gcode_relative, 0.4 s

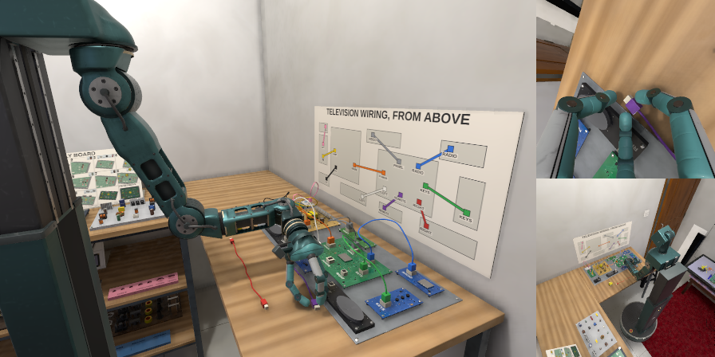R 487 -196 828, 2 -57 -82, -3 82 -57, 30, tips 0 -23 153, 21 12 153, -20 12 152. Base. Camera 237 -706 1294, 27 92 -28, 96 -29 -5

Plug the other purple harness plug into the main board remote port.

G91 G1 X-9.0 Y-0.6 Z-5.0 A-6.6 B-0.2 C1.7 S29.9
